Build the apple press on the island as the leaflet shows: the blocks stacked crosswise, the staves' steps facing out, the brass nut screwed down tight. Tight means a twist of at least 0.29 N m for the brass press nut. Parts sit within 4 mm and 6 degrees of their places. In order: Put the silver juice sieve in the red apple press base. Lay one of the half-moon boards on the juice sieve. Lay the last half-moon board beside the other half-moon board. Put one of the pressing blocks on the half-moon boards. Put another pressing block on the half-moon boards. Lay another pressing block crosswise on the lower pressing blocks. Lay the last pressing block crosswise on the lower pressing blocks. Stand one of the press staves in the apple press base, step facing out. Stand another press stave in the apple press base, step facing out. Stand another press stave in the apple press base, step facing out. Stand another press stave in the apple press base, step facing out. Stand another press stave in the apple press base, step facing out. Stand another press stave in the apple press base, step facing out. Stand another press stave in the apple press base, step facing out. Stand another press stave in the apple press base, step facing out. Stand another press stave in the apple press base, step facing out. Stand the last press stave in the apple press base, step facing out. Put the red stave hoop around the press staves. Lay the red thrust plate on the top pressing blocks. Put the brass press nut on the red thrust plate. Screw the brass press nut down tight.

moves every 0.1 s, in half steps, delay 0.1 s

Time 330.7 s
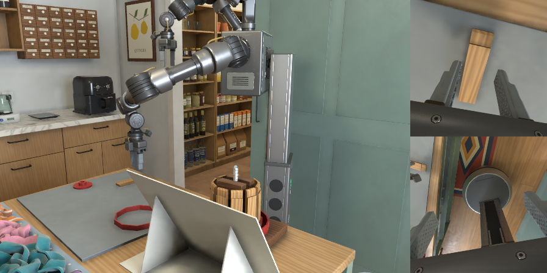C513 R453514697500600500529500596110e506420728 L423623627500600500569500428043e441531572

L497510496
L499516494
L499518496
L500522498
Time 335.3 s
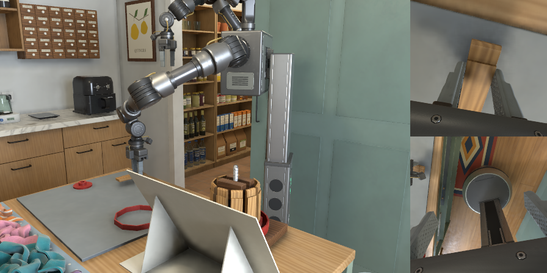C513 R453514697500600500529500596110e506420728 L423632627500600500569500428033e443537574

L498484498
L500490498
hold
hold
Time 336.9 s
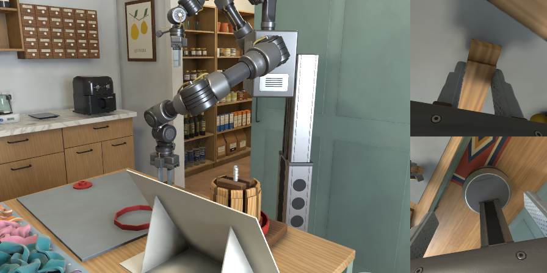C513 R468513658499600501499499600110e506421709 L461628583499600501588501452033e490535542

R478510521 L483504516
hold
L501504494
hold
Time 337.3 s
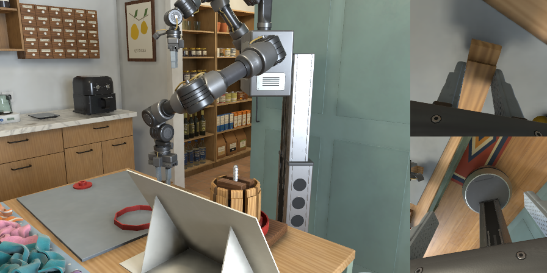C513 R464515663500600499499501600110e506421709 L458628587501600499588499452033e491535542

R509498482
hold
hold
R486506511
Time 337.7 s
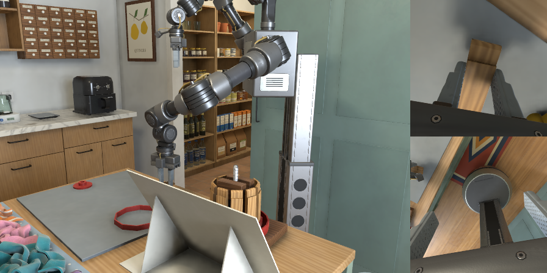C513 R467513658499600500498500600110e506421708 L460628583500600501588501453033e492535541

hold
hold
L504504499504500501500 B500500501
L505504505506498501500
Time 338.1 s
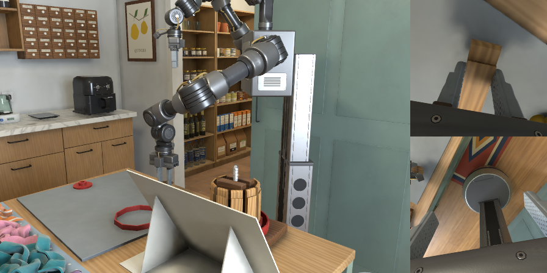C513 R465514661500600499498501600110e506421709 L459628585500600500588500453033e492535542

L508502519512498500500
L509500535516496499500
L515498552522496500500
R495504503 L521496563529494500500
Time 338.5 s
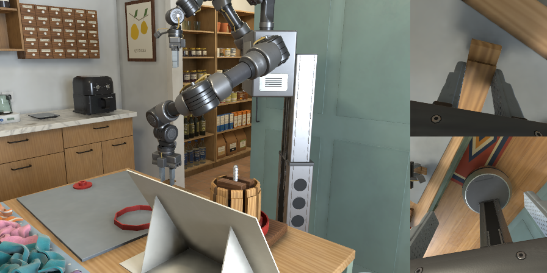C513 R466514660500600500498500600110e505421709 L462628591500599511589505455033e495536539

R498502500 L524490571535490501500
R499502496 L529486574539488502500
R498502492 L531482573541488502500
L529480574543486502500
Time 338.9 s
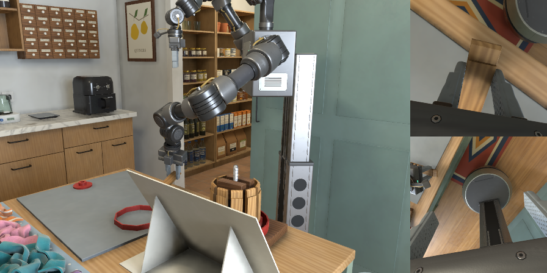C513 R466514660500600499498501600110e505421709 L467625604497595531592515463033e499539536

L526478570543484500500
L524478567541484500500
L523476563539482500500
L520476559539482500500
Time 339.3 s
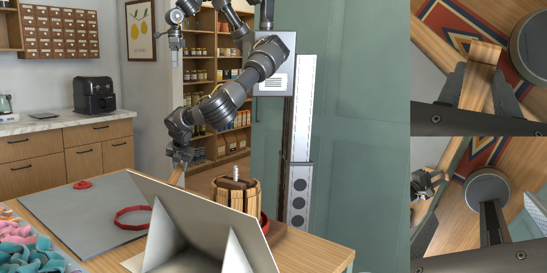C513 R465514660500600500498500600110e505421709 L473619619491581558595524480033e511545530

L518478551539480500500
L515480544538478498500e555524481
L512478538536476499500e557522480
L511476533536476499500
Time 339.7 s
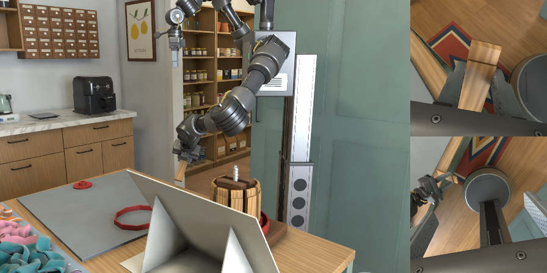C513 R466514660500600500498500600110e505421709 L476615628483567573597526498033e518549528

L509476527535476501500
L506474521535474501500
L503474514533472500500
L499474506533472500500
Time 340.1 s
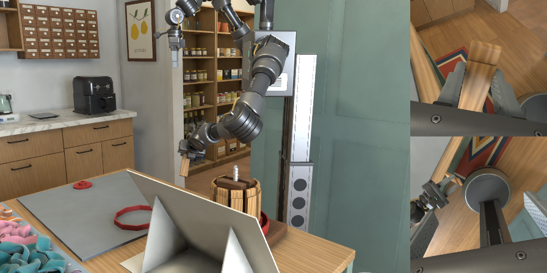C513 R466514660500600500498500600110e505421709 L478609634470548582595524520033e528555526

L500476500533470500500
L499474494531468500500
L497476486528468498500
L496478480528468498500
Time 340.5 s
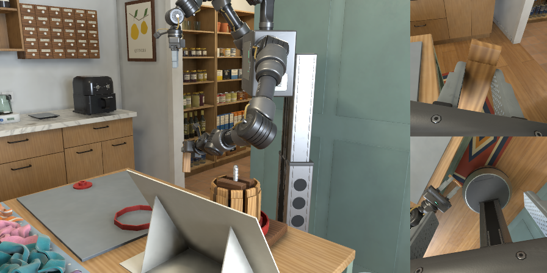C513 R466514660500600500498500600110e505421709 L478603633451530582587516546033e542560526

L497480474527466501500
L498482468527464501500
L496484460524464499500
L497486456522464500500
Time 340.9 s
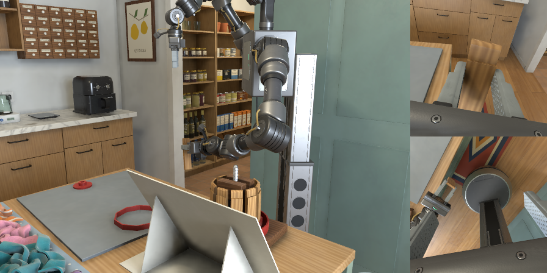C513 R466514660500600500498500600110e505421709 L478599628435517574576507565033e551563527

L500488449520462500500e562510506
L503492444518462498500
L506494438518460498500
L507496435518460498500
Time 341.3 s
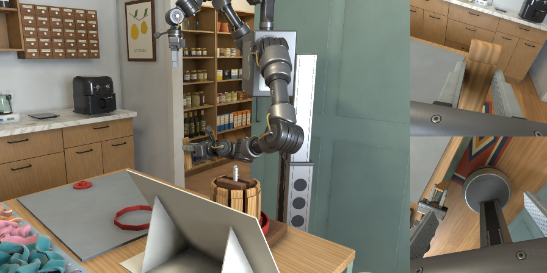C513 R466514660500600500498500600110e505421709 L479596618419509557557496582033e561565528

L512498430516460499500
L516500425512460500500
L521502422510458500500
L524504418510458500500
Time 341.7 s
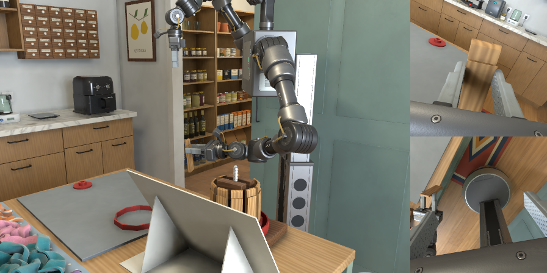C513 R466514660500600500498500600110e505421709 L482595604406505534534487593033e573567531

L530504414508458498500
L536504413506458499500e563498520
L541506412504456499500e562498524
L545506411504456499500e562498526
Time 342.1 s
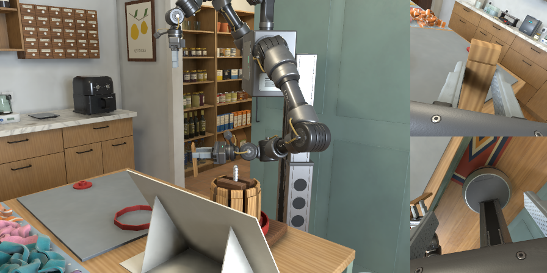C513 R466514660500600500498500600110e505421709 L489595587400505507506482598033e585567534

L551504410502456498500e569496529
L558502411500456498500e586492540
L563502410498456498500e604486559
L570500410495456497500e612482569
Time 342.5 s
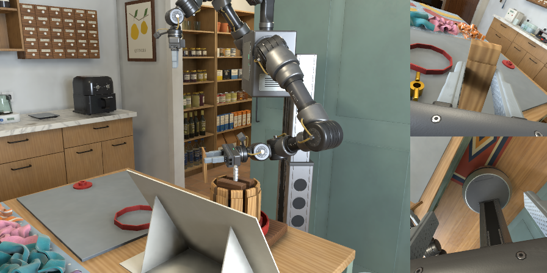C513 R465514660500600500498500600110e505421709 L500596569403506478477482596033e597567540

L574498412493456497500e606478572
L579494415491458498500e594476573
L583490416489458498500e589472576
L586486419489458496500e577470570
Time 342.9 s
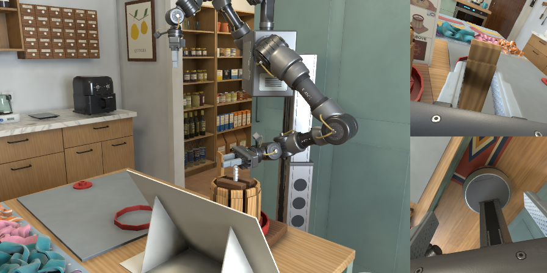C513 R466514660500600500498500600110e505421709 L517594550415506448448488584033e619562556

L587484423489460496500e570472574
L583484428487462496500e562472577
L571490435487468496500e547480570
L557496440489472496500e528486547
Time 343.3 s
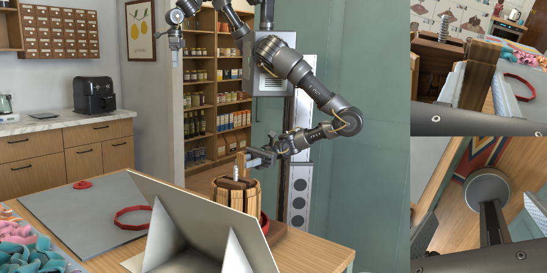C513 R466514660500600500498500600110e505421709 L532591537429503430430495571033e628559566

L536504448491478498500e513496526
L521510453494484499500e506500521
L505514462496490499500e504504520
L496516472e501504516
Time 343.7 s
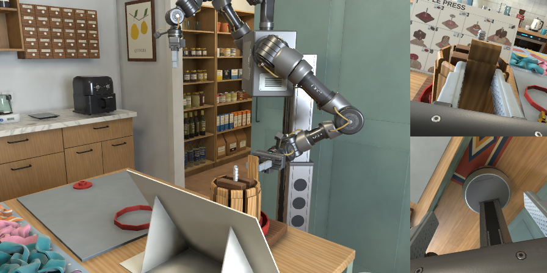C513 R466514660500600500498500600110e505421709 L539591527439500421421499561033e631559573

L491514485
L490512492
hold
hold
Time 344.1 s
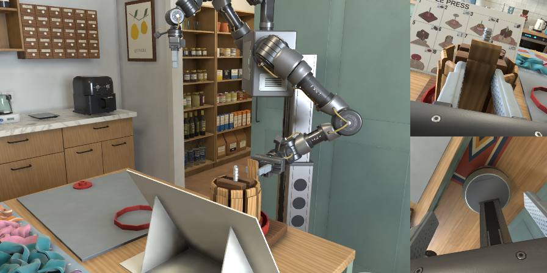C513 R466514660500600500498500600110e505421709 L538593524440500420420500560033e629561575

hold
hold
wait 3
L496502501
hold
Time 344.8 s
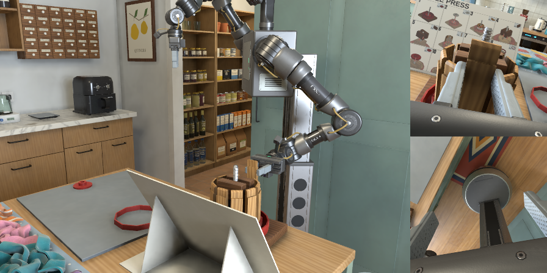C513 R466514660500600500498500600110e505421709 L538593524440500420420500560033e629561575

hold
L496502499
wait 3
L498504498
L495506497
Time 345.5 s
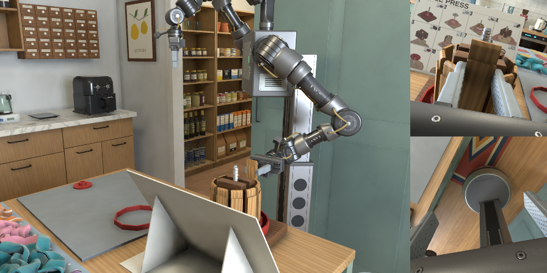C513 R466514660500600500498500600110e505421709 L538593524440500420420500560033e629561575

L493510495
L491512496
L491512496
L491512496
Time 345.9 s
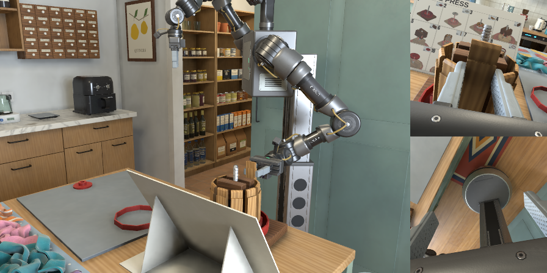C513 R466514660500600500498500600110e505421709 L537594524440500420420500560033e628562574

L491512496502500500500
L491512496
L491510496
L491512496
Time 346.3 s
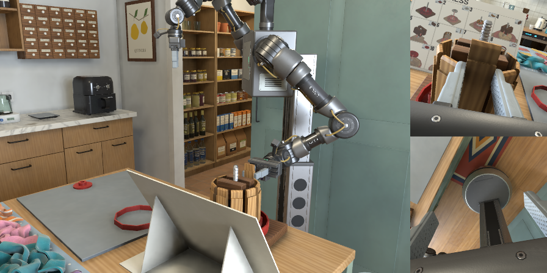C513 R466514660500600500498500600110e505421709 L536596523440500420420500560033e627563574

L489512496
L491512496
L493512495
L495512497
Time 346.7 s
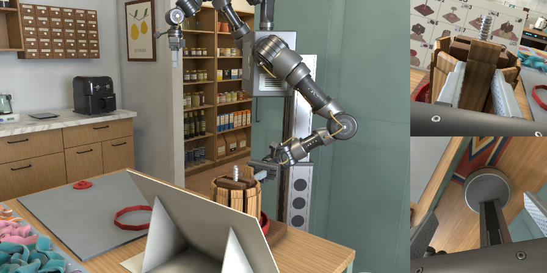C513 R466514660500600500498500600110e505421709 L534598522440500420420500560033e625565574

L495512497
L496514499
L496516499
L498516498
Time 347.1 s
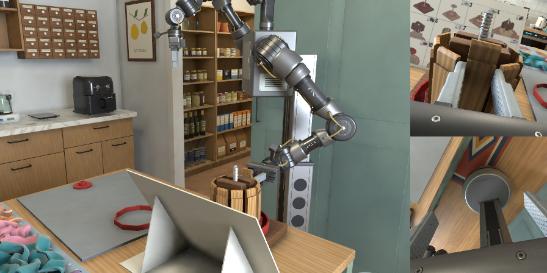C513 R466514660500600500498500600110e505421709 L534600522440500420420500560033e624566574

L498514498
L498514500
L498514500
L498514498
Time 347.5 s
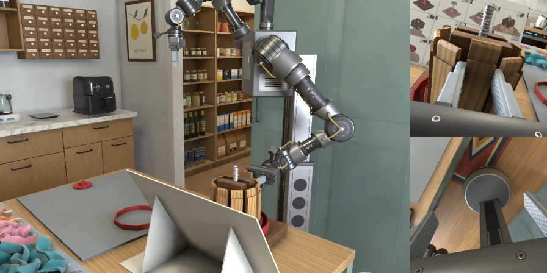C513 R466514660500600500498500600110e505421709 L534602522440500420420500560033e623567575

L498514498
L498516498
L498514498
L498512498
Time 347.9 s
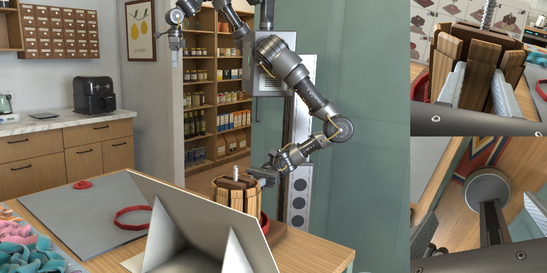C513 R466514660500600500498500600110e505421709 L534605522440500420420500560033e622568575

L498510498
L498508500
hold
hold
